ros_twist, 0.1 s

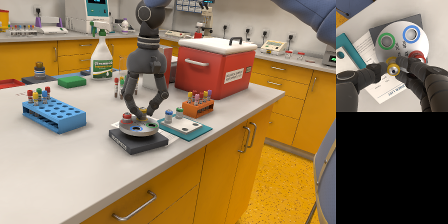R 646 -27 87, 0 0 -100, 74 68 0, 12, tips 0 -18 176, 15 16 178, -15 17 178. Base. Camera 298 658 380, 34 -87 -36, -91 -40 10

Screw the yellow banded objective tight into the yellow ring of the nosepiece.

twist: {linear: {x: -0.002, y: -0.004, z: 0.000}, angular: {x: -0.01, y: 0.00, z: -0.03}}
gripper: {position: 0.000}
thumb: {thumb_x: 0.000, thumb_y: 0.000, thumb_z: 0.000}
index: {index_x: 0.000, index_y: 0.000, index_z: 0.000}
middle: {middle_x: 0.000, middle_y: 0.000, middle_z: 0.000}
cmd_vel: {linear: {x: 0.000, y: 0.000}, angular: {z: 0.00}}
